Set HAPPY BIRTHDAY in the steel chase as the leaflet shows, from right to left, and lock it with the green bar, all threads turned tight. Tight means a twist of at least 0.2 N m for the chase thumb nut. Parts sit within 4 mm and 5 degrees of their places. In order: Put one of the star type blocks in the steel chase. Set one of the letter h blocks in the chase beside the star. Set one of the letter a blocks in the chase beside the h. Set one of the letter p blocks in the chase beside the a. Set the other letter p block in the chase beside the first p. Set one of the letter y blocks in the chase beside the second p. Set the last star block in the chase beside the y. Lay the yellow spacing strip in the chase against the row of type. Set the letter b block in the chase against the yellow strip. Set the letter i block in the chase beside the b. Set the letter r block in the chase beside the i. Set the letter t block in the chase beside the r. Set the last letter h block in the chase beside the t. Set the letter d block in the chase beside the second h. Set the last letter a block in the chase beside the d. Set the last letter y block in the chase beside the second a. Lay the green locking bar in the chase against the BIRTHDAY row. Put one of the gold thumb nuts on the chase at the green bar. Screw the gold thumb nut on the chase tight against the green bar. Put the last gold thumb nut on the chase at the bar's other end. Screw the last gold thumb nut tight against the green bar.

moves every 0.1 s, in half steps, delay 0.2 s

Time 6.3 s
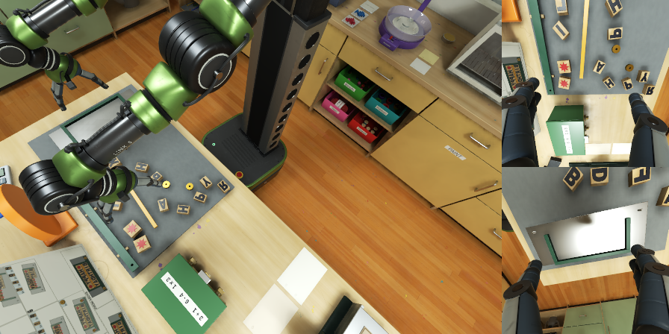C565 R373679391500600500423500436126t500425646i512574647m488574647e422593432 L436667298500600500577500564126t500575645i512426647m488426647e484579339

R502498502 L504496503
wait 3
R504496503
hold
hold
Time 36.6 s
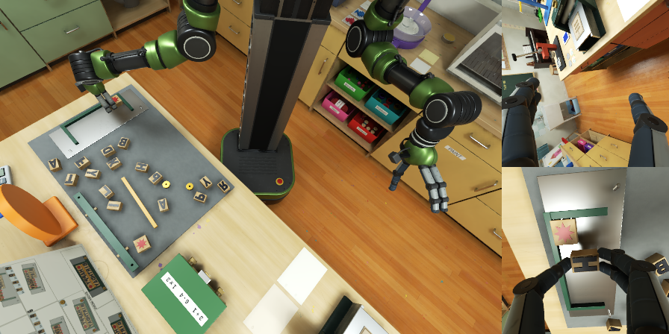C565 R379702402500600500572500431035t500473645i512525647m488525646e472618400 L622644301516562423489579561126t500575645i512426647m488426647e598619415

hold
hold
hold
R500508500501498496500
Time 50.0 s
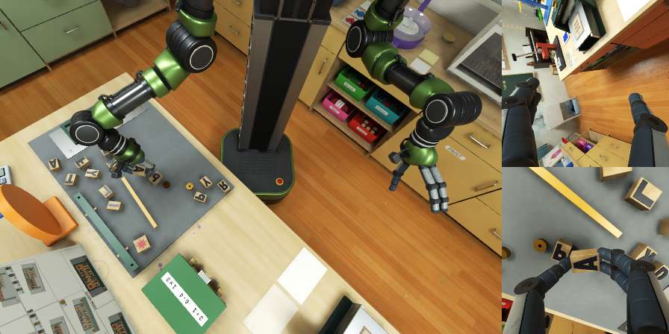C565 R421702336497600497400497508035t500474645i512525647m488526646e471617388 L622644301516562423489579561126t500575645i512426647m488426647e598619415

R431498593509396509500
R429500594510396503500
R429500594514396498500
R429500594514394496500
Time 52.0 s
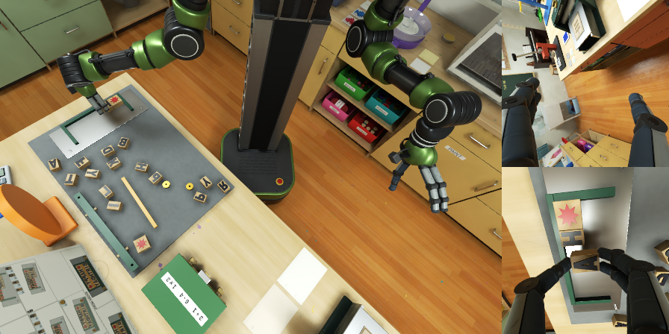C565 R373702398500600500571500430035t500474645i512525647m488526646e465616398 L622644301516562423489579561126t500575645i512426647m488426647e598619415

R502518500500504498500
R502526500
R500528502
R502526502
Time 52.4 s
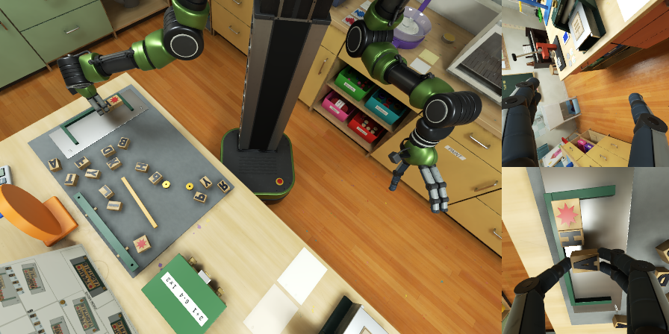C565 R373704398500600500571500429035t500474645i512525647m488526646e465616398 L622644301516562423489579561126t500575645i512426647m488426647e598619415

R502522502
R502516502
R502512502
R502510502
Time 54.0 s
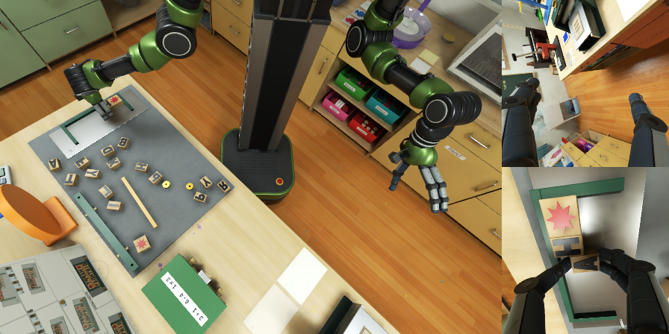C565 R374712399501600500570500429035t500474645i512525647m488526646e461615397 L622644301516562423489579561126t500575645i512426647m488426647e598619415

Rt500508498i500492498m500493498
Rt500503499i500497499m500498499
Rt500499500i500501500m500501500
Rt500498500i500502500m500502500
Rt500497500i500503500m500503500
Rt500497500i500504500m500504500
Ri500504500m500503500
Rt500498500
hold
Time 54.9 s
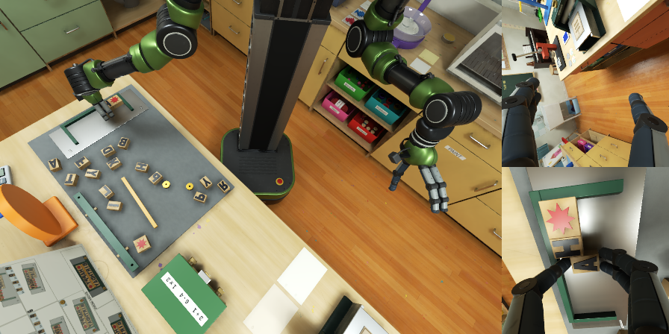C565 R374712399501600500570500429042t500470645i512529647m488529646e461615397 L622644301516562423489579561126t500575645i512426647m488426647e598619415

R500494502507498507500
R500492502512496517500
R499492504516496518500
R495494509514498516500
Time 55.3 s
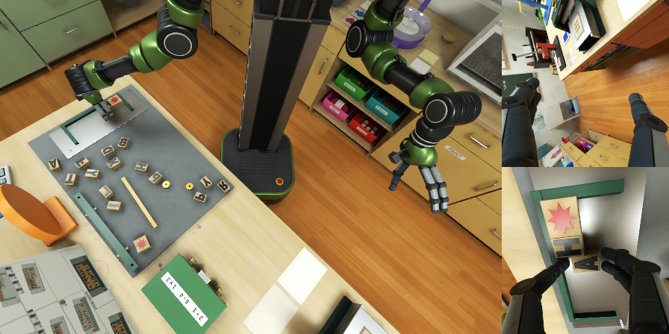C565 R374711399499600502571502429046t500468645i512531647m488531646e461615397 L622644301516562423489579561126t500575645i512426647m488426647e598619415

R490496513
R486498516
R484498516
R488498516
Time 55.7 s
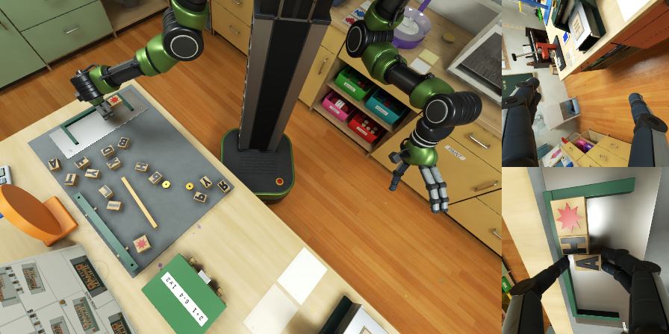C565 R372710400490599510571514431046t500468645i512531647m488531646e465616397 L622645301516562423489579561126t500575645i512426647m488426647e598619415

R492498513
R493498509
R497498506
hold
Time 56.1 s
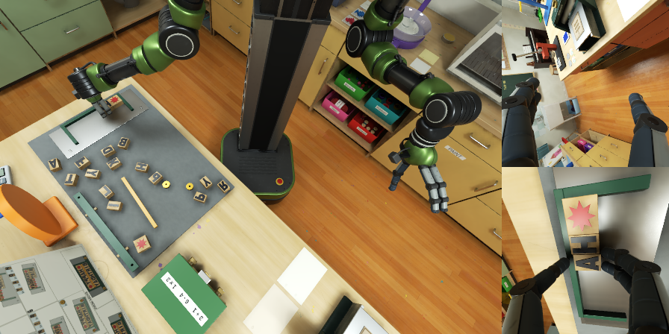C565 R370710403490599510571514431046t500468645i512531647m488531646e462615397 L622644301516562423489579561126t500575645i512426647m488426647e598619415

hold
hold
R506494497
R509490493i500499500
R511476491
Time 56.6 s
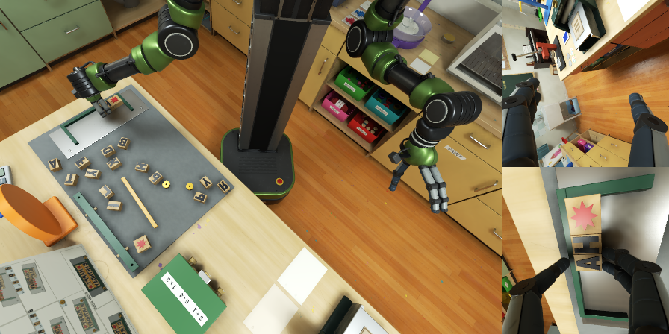C565 R370710403490599510571514431046t500468645i512532647m488531646e462615397 L622644301516562423489579561126t500575645i512426647m488426647e598619415

R511464493500502502500
R520462485500510500500
R533468476498522500500
R555478457496538497500
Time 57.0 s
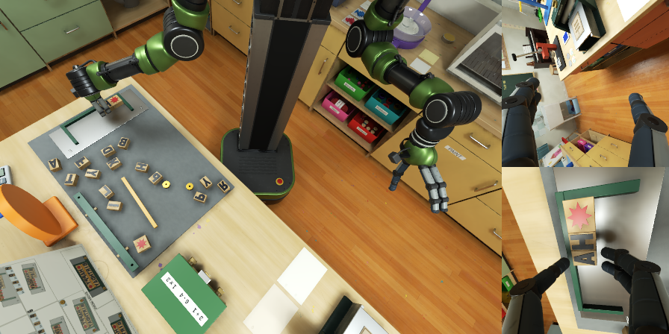C565 R371706401490599510570514430046t500468645i512531647m488531646e465616397 L622644301516562423489579561126t500575645i512426647m488426647e598619415

R575488440491556493500
R593494424485570492500
R606498414481580492500
R613498409483584494500
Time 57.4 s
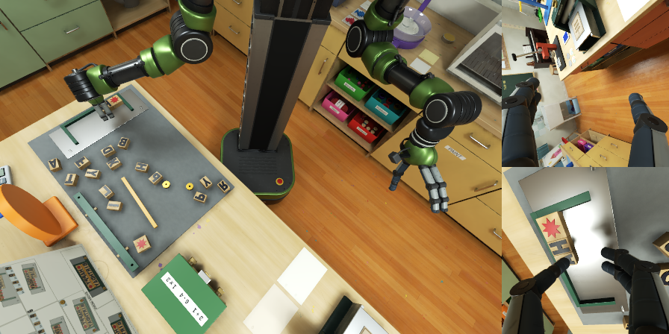C565 R381703393494599509551511415046t500468645i512531647m488531646e470617396 L622644301516562423489579561126t500575645i512426647m488426647e598619415

R615498407485586496500
R617498407488586502500
R617498407487586506500
R619498408485586508500
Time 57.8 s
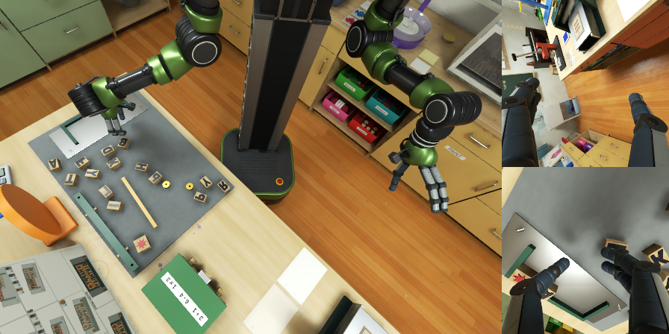C565 R400703377498600501505501400046t500468645i512531647m488531646e475618395 L622644301516562423489579561126t500575645i512426647m488426647e598619415

R619496408483586508500
R619496408482586502500
R617498408481586496500
R615498407483586490500
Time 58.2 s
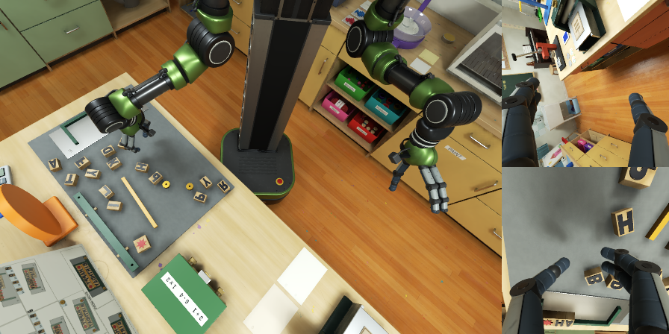C565 R420702361490599495455491411046t500468645i512531647m488531646e483619397 L622645301516562423489579561126t500575645i512426647m488426647e598619415

R615500407486586486500
R615502405492586483500
R615504405497586480500
R615504405503586479500
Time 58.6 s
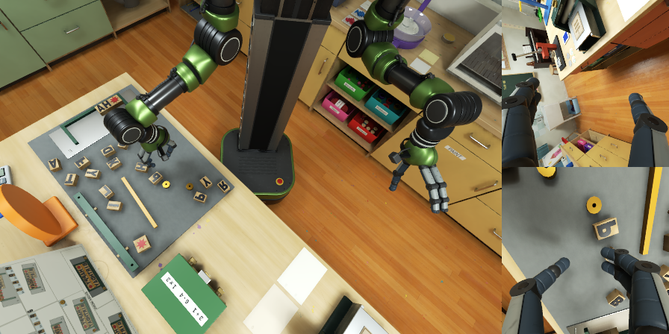C565 R440702344490599492417487445046t500468645i512531647m488531646e487620399 L622645301516562423489579561126t500575645i512426647m488426647e598619415

R615502405506586483500
R611500409506582487500
R604498416505576491500
R586496431501564494500
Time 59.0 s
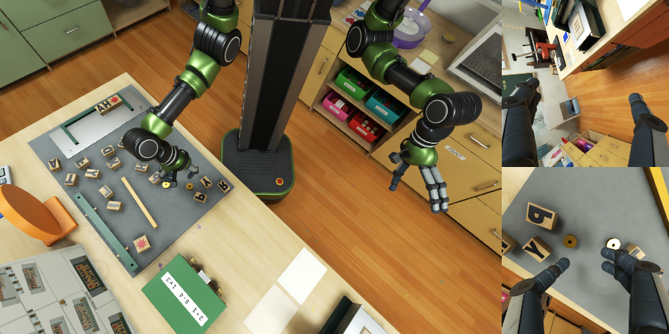C565 R457703330496600497401496486046t500468645i512531647m488531646e487620398 L622645301516562423489579561126t500575645i512426647m488426647e598619415

R568496447498550496500
R540498469496532497500
hold
R503500496498506498500
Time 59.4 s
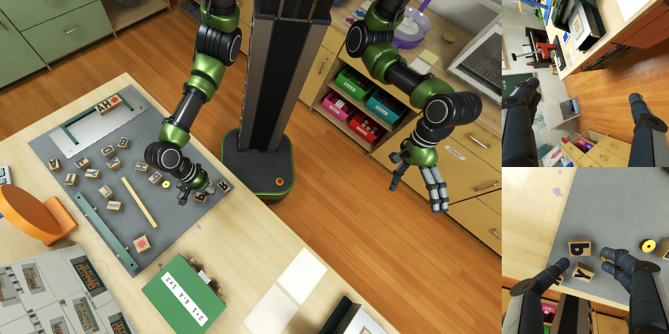C565 R474702317499600501404499528046t500468645i512531647m488531646e488620397 L622645301516562423489579561126t500575645i512426647m488426647e598619415

hold
hold
R498510500
R498522500
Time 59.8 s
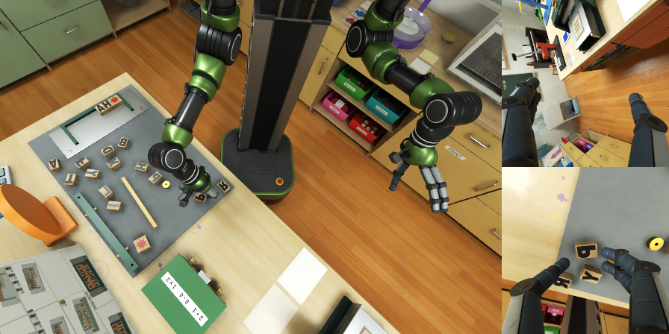C565 R476703315500600500405500532046t500468645i512531647m488531646e488620397 L622644301516562423489579561126t500575645i512426647m488426647e598619415

R498532502
R498536502
R500534502
R500530502
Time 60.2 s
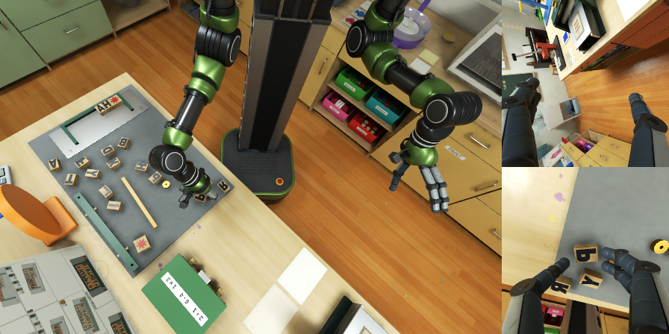C565 R475707315500600500405500532046t500468645i512531647m488531646e488619396 L622645301516562423489579561126t500575645i512426647m488426647e598619415

R500522502
R500516502
hold
hold
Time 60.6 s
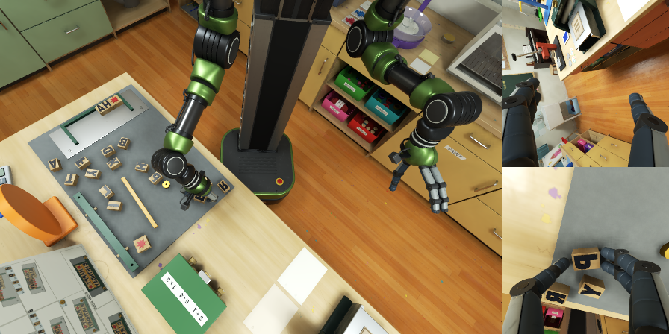C565 R475712315500600500405500532046t500468645i512531647m488531646e487619394 L622645301516562423489579561126t500575645i512426647m488426647e598619415

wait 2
Rt500505500i500494500m500495500
hold
Rt500505500i500494500m500495500
Rt500505500i500494500m500495500
